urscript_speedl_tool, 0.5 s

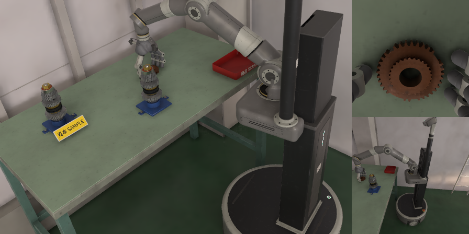R -256 1071 1806, 1 100 1, 61 -1 79, 108, tips 0 -66 176, 30 64 178, 0 64 178, -30 64 178. Base. Camera 1094, -7 61 79, 99 11 0

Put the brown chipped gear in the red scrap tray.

speedl(in_tool([0.000, 0.000, 0.000, 0.00, 0.00, 0.00]), a=5)
rq_move(111)
set_thumb([0.000, 0.019, 0.000])
set_index([0.000, -0.042, 0.000])
set_middle([0.000, -0.017, 0.000])
set_ring([0.000, -0.042, 0.000])
set_base([0.000, 0.000, 0.000])
